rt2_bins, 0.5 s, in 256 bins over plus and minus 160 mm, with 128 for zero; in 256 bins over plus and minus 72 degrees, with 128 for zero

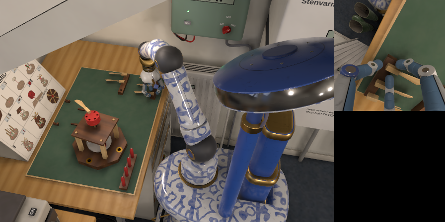R 329 -381 848, -7 1 -100, 100 0 -7, 29, tips 0 -23 146, 19 11 147, -19 11 146. Base. Camera 52 721 2062, 12 -63 -77, -98 -19 0

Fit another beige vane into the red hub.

0 128 128 125 128 128 128 217 128 132 128 124 126 128 131 126 128 128 128 128
